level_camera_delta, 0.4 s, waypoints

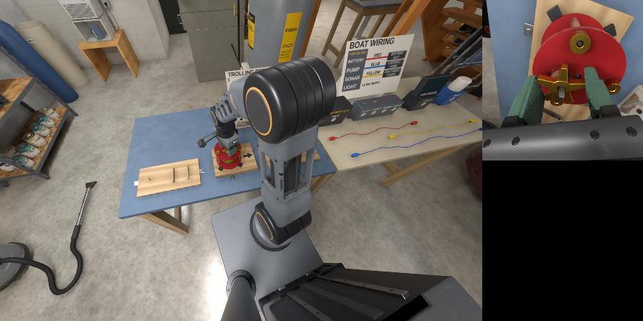R -58 562 415, 0 100 0, -64 0 77, 51. Base. Head -22 58. Camera 1536, 0 85 53, 100 0 0

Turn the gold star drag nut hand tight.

R502500501500603501490 B500500500
